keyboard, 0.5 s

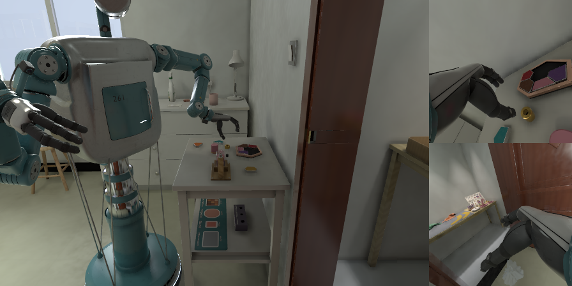R -274 156 487, 81 53 26, 35 -6 -94, 96, tips 15 -12 123, 21 106 124, 4 106 125. L 72 412 1267, 38 92 8, -87 38 -32, 67, tips 15 -6 124, 24 -87 125, 7 -88 126. Base. Camera 485, -1 34 94, 100 2 0

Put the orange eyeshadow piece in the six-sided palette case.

L> a63 f2 w47 i5 e18 j7
